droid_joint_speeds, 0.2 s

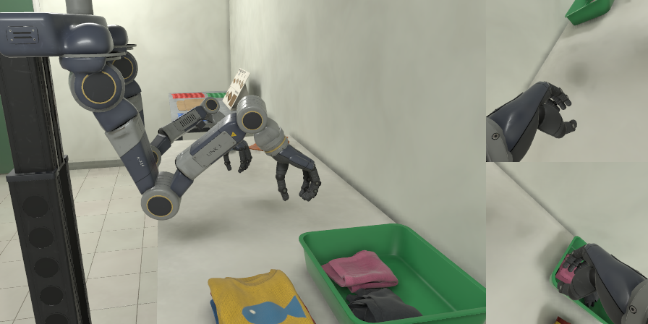R joints -14 27 27 106 1 -96 -21, 513 -226 992, 0 1 -100, 99 12 0, 29, tips 15 25 125, 21 69 125, 4 69 125, -13 69 122, -28 72 109. L joints 24 15 6 96 32 -95 -60, 452 287 893, 0 0 -100, -79 61 0, 31, tips 15 -24 125, 21 -69 125, 4 -69 125, -13 -70 121, -27 -72 109. Torso joints 648. Base. Camera 224 -1121 1377, 17 94 -31, 98 -18 -1

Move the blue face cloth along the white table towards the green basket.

[-0.28, -0.24, -0.14, 0.23, 0.04, 0.00, 0.15, 0.70, 0.000, 0.000, 0.000, 0.000, 0.000, 0.000, 0.000, 0.000, 0.000, 0.000, 0.000, 0.000, 0.000, 0.000, 0.000, -0.04, -0.17, 0.01, 0.24, -0.06, 0.06, 0.23, 0.69, 0.000, 0.000, 0.000, 0.000, 0.000, 0.000, 0.000, 0.000, 0.000, 0.000, 0.000, 0.000, 0.000, 0.000, 0.000, 0.000, 0.000, 0.000, 0.00]
